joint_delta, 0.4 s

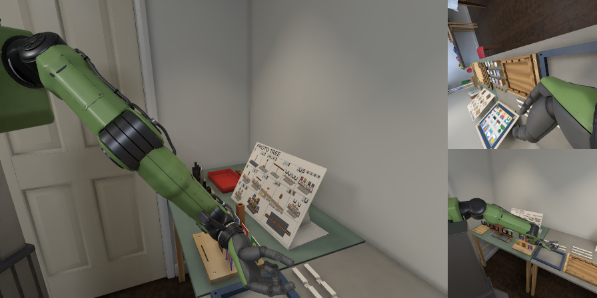R joints -44 55 71 -80 -69, -19 -734 194, -22 -94 25, -54 -10 -83, 13, tips 14 27 125, 15 66 125, 7 44 74, -9 40 66. Torso joints 852. Base. Camera -411 -730 558, 92 27 -28, 27 -96 -3

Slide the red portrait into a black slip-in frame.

R493517496584664500t500500500i500499500m499500499r500500500 B500500500
